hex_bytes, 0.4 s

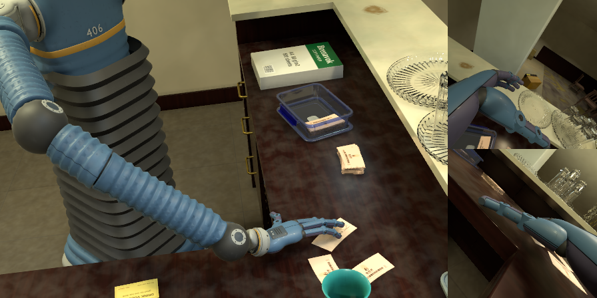R 84 1036 1058, 44 87 21, 83 -48 29, 91, tips 126 40 80, 24 135 132, 5 158 130, -15 135 131. L 204 498 1548, 57 34 -75, -76 -13 -64, 116, tips 15 27 139, 23 -111 142, 6 -111 142, -11 -111 137. Camera 1755, -6 55 83, 99 11 0

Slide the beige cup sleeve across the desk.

AAE7A97FC7F27B08963798008008008137F281980080080082E7FC819800801800800800800000800800800800800800800800800800800800
